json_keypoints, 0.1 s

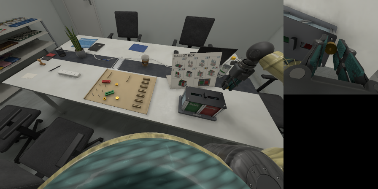R 422 -677 230, 1 0 -100, -45 -89 0, 24. Base. Head -15 51. Camera 124 -32 711, 61 -16 -78, -26 -97 -1
{"arm": {"points": [421.4, -676.9, 349.8, 432.0, -657.6, 229.8, 412.1, -697.3, 229.8]}, "base": [0.0, 0.0, 0.000], "head": [-0.260, 0.890]}

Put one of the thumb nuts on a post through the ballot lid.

{"arm": {"points": [421.4, -676.8, 348.5, 426.6, -668.4, 228.5, 417.6, -686.2, 228.5]}, "head": [-0.259, 0.890]}
